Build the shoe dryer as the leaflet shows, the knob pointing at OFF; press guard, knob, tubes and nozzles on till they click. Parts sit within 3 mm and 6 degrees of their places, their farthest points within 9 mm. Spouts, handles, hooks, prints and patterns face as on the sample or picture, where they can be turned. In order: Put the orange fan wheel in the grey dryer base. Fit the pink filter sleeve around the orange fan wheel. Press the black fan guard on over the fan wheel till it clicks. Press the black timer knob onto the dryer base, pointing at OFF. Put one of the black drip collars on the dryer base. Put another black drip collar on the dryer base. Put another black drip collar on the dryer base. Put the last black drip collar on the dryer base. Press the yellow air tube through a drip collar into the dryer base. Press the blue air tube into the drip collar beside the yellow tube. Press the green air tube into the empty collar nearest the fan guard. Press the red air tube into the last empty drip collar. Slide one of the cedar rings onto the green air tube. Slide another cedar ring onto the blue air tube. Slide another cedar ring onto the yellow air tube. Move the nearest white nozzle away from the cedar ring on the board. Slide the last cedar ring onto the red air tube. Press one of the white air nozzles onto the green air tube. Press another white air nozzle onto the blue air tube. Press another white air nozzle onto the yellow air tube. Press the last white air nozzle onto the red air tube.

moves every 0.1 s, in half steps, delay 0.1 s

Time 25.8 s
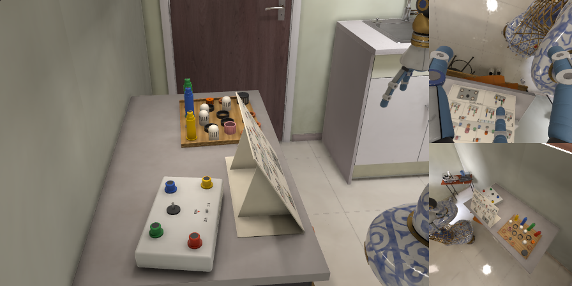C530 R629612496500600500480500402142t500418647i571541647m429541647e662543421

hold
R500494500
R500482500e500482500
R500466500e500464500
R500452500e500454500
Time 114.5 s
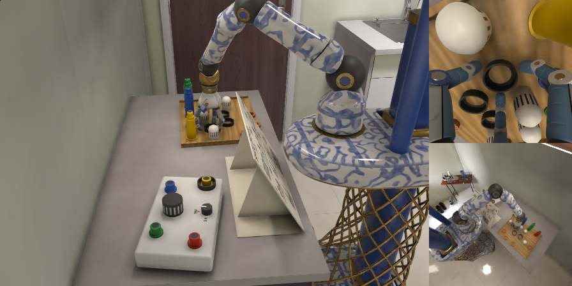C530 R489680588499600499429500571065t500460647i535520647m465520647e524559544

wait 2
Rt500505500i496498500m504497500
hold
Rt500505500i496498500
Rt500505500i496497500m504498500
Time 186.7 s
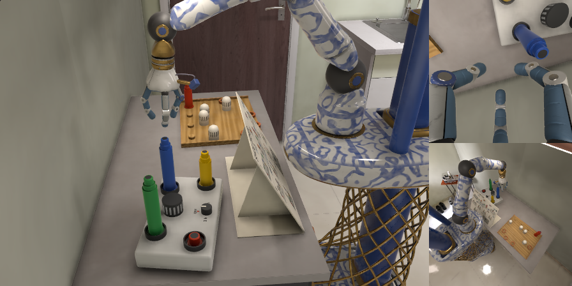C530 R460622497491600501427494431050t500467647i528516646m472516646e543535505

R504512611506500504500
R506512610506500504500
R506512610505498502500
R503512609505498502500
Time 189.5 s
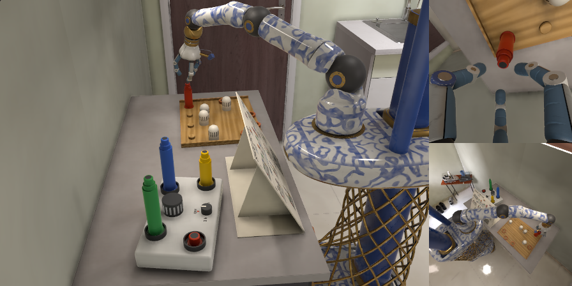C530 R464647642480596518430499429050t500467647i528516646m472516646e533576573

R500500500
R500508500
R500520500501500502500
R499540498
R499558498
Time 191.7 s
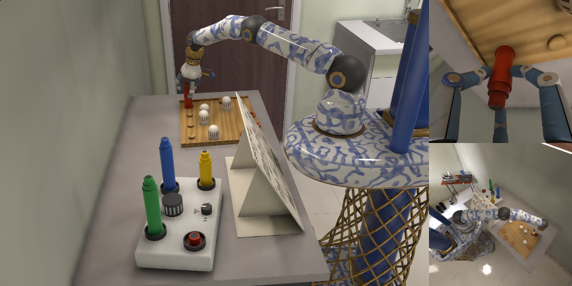C530 R464667642479596518430498429034t500477647i522513647m478513647e531584574

Rt500528484i467481477m533480477
R500494500t500531481i464479472m536479472
R500482500t500529482
R499468498m535479473
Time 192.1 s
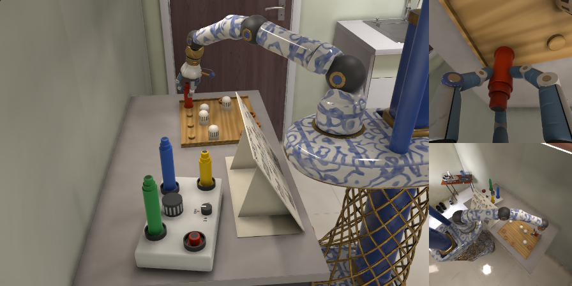C530 R464666642479596518430498429029t500480646i520512646m480512646e531583574

R500454496t500528483
R502446478e500446472
R504444447
R506448420
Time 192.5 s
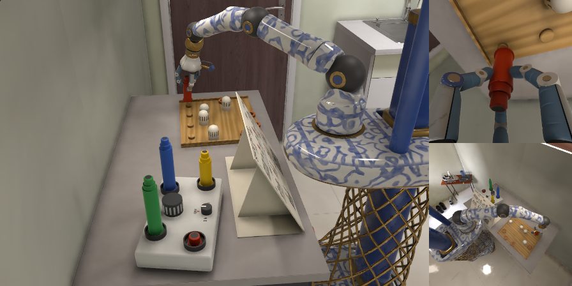C530 R464657639479596519430498429029t500480645i520512646m480512645e531576571

R509454406
R510460397
R508466393
R508468393
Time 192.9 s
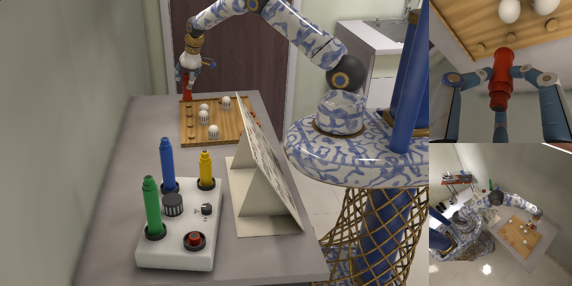C530 R466647619479596519430498429029t500480645i520512646m480512645e533556558

R508470393499498498500
R510472390
R510474390
R508476391498498496500
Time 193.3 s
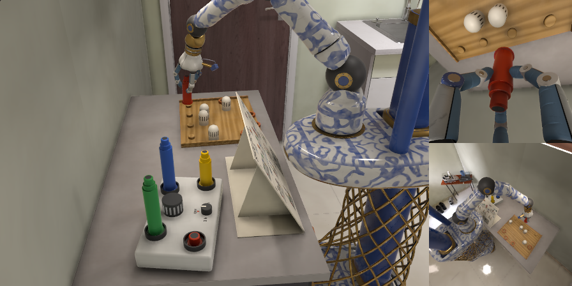C530 R468641596479596519430499428029t500480645i520512646m480512645e538542543

R508476391
R507476389497498499500
R510478390
R510478390499498498500
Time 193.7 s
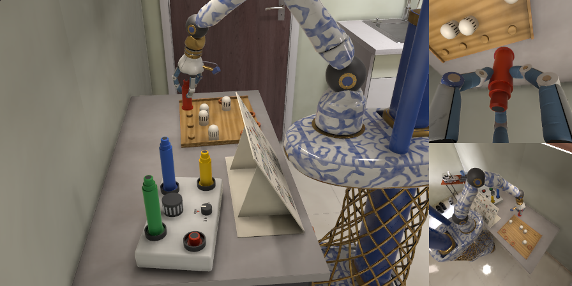C530 R470636572479596518431499427029t500480645i520512646m480512645e543534530

R508478391
R508478393499498498500
R508480393
R508480391497498499500
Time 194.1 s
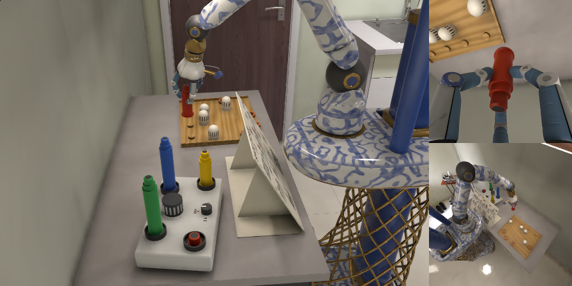C530 R472631549480596518432500427029t500480645i520512646m480512645e551529519

R507480389e527488459
R510480390499498498500
R510482390499498498500
R508482391
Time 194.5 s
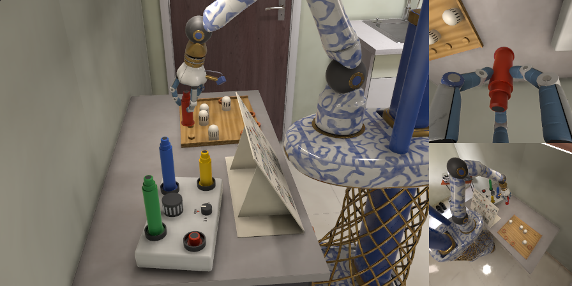C530 R474627526480596518433500426029t500480645i520512646m480512645e556526510

R509484389498498501500
R509484389500496500500t500528484i464480472m534479474
R508486391
R510488390497498499500
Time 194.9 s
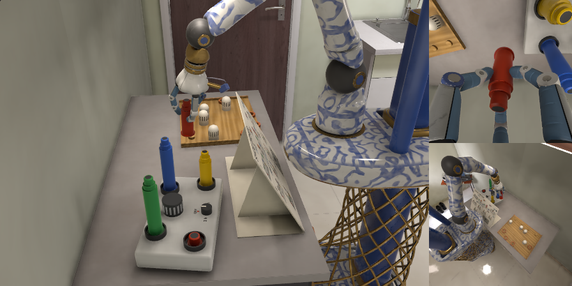C530 R477624502480596518434500425029t500480645i520512646m480512645e560525504

R509490389497498499500
R508490391
R509492389
R510496390499498498500
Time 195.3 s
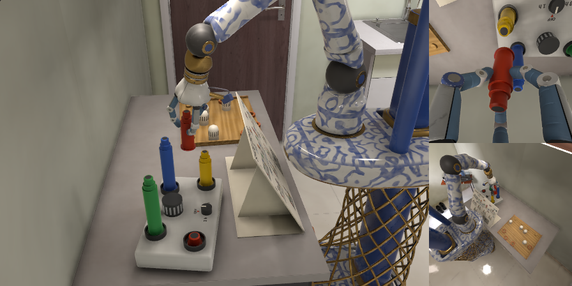C530 R479622479480597517435500424029t500480645i520512646m480512645e560527497

R509500389
R510504390498498501500e492526447
R510506390498498501500
R510512390
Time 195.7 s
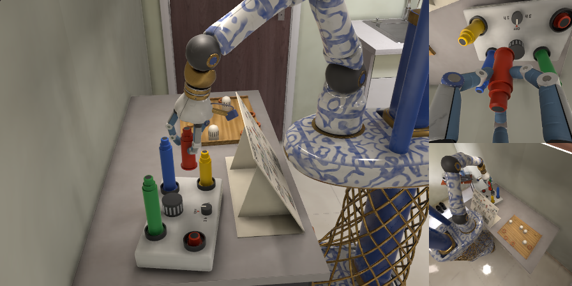C530 R481622455481597516436500423029t500480645i520512646m480512645e558531487

R508522391500498500500
R507534396
R508548402498498501500
R507562422
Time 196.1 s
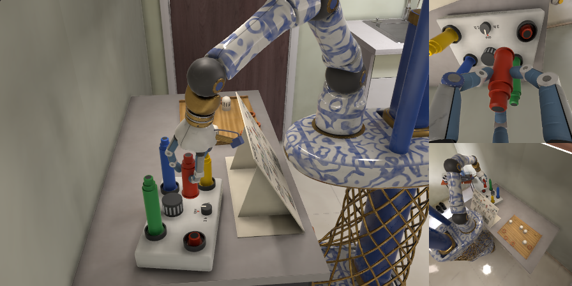C530 R483628433481597517436501423029t500480645i520512646m480512645e554541474

R504574447
R501568471
R501550487
R501528497
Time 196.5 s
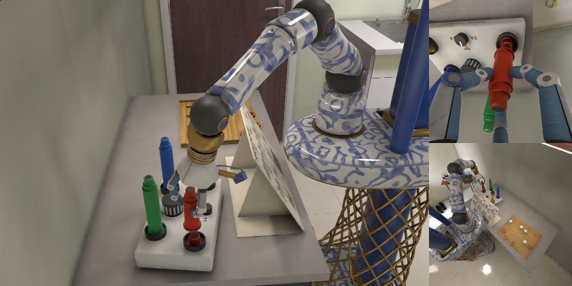C530 R484642422481597516437501423029t500480645i520512646m480512645e551551465

R501510502
hold
hold
hold
hold
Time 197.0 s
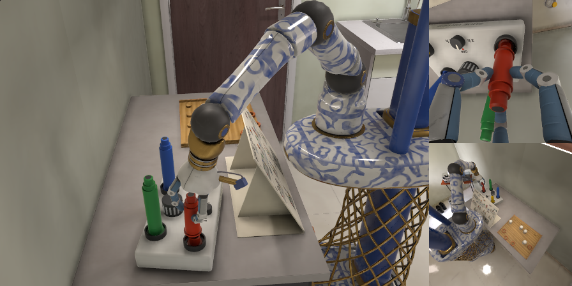C530 R484644422481597516437500423029t500480645i520512646m480512645e550552464

R501510502497500497500
R502522504494500496500
R500526504495500498500
R501524502
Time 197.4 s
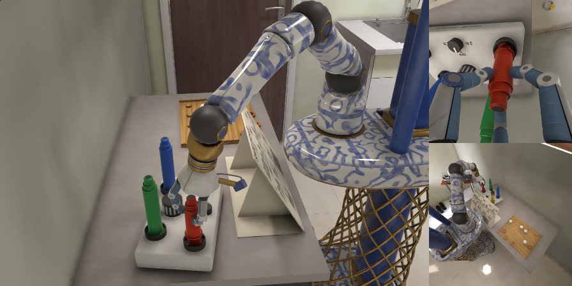C530 R484647422482598513437499423029t500480645i520512646m480512645e549552465

R500526500
R500530500
R500528500
R500524500
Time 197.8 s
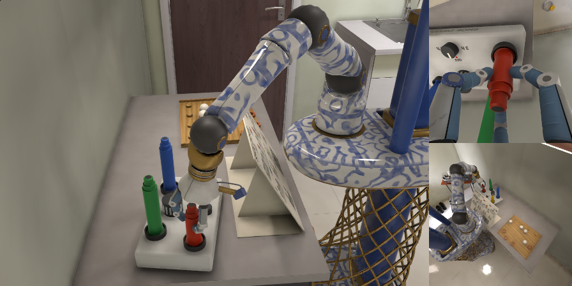C530 R484653423482598513437499423029t500480645i520512645m480512645e548554464

R501526502
R500532500t500528483i466479474m535480474
R500532500
hold
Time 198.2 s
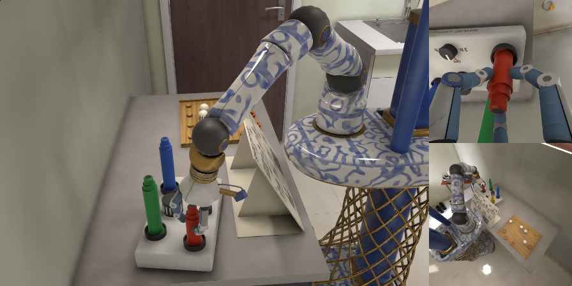C530 R484654423482597512437498423029t500480645i519512645m479512645e548555463

hold
R498518501
R498510501
R498500501
R498494501
R498494501
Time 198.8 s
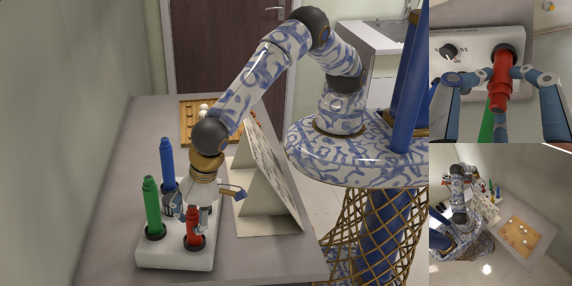C530 R484654423482598513437499423029t500480645i519512645m479511645e548555464

R500494500
hold
R500494500500498500500
hold
hold
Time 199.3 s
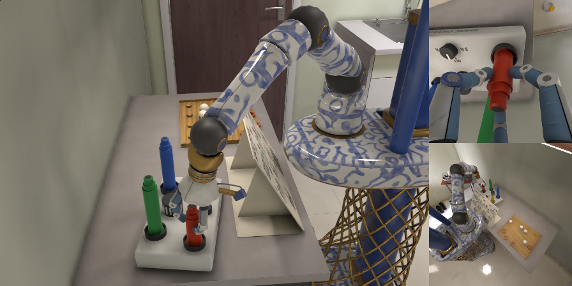C530 R484654423483598513437499422029t500479645i520512645m480511645e548554464

Rt500522489i472484483m528484483
Rt500508497i490494496m510494496
Rt500499500i501500500m500500501
Rt500499500i501500500m499501500
Rt500499499i501501499m499501499
Rt500499499i501501499m499501499
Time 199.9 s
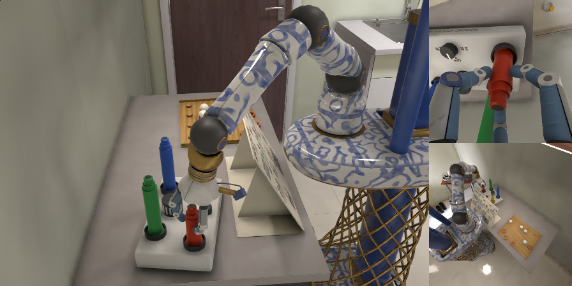C530 R484653422483598513437499422033t500477646i522513646m478512646e548554464

Rt500494500i504503500m495503500
Rt500487500i509505500m490506500
Rt500489501i508504501m492505501
hold
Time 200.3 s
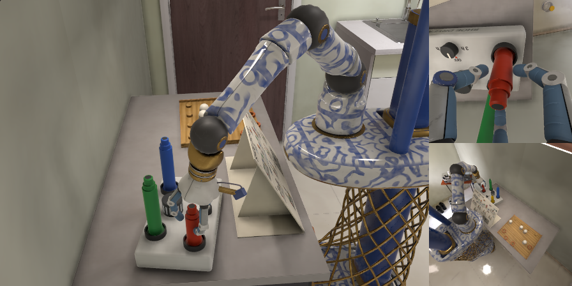C530 R484653423482598513437499422048t500468646i527516646m472516646e548554464

R500498500
R500486500
R500466500
R501440502
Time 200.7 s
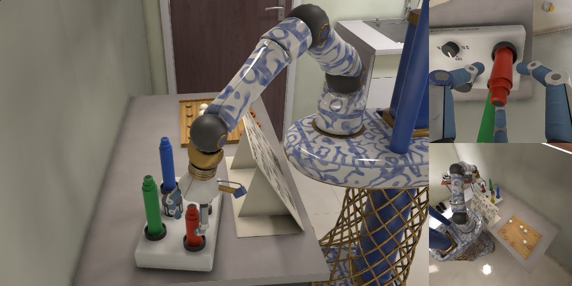C530 R484651422483598513437499422056t500464646i531518646m469518647e548554464

R500420504
R500406511
R499406524
R499416552
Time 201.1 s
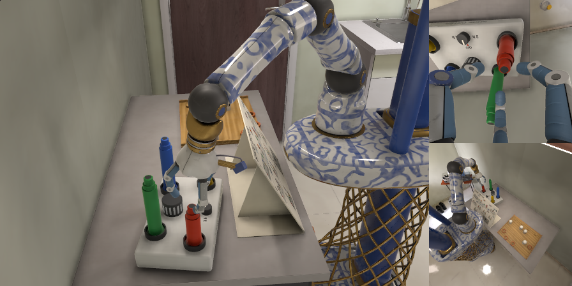C530 R484634424482598512438498422056t500464646i531518646m469518647e551547469

R497432579
R496450597499502498500e524450555
R496466603
R498480607498500496500
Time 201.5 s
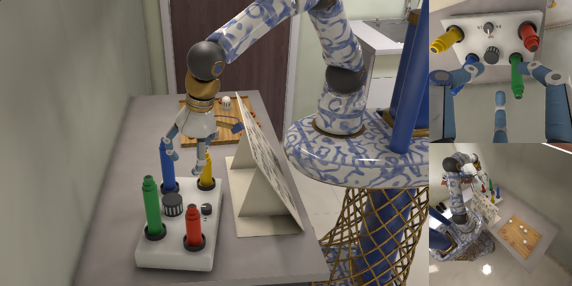C530 R483620441483598511437498422056t500464646i531518646m469518647e556536479

R498486611
R496492612500500496500
R498498611500500496500
R498502611498500496500
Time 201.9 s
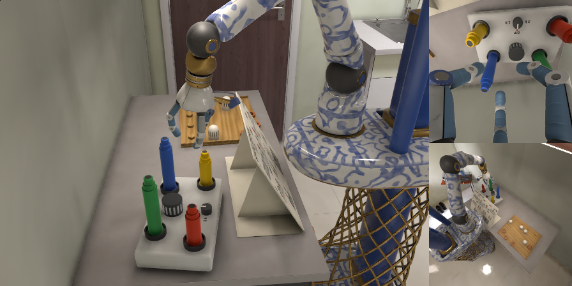C530 R483618464485598510437498422056t500464646i531518646m469518647e560529492

R498502613498500496500
R501502610498500496500
R503504609
R506504610499500498500
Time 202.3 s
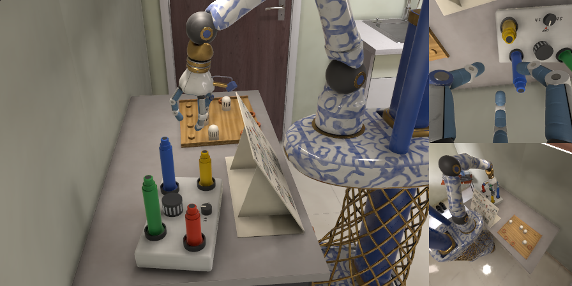C530 R482619488487599508438498422056t500464646i531518646m469518647e562525502

R509504608498500496500
R514504609498500496500
R516504610498502496500
R523504609498502496500
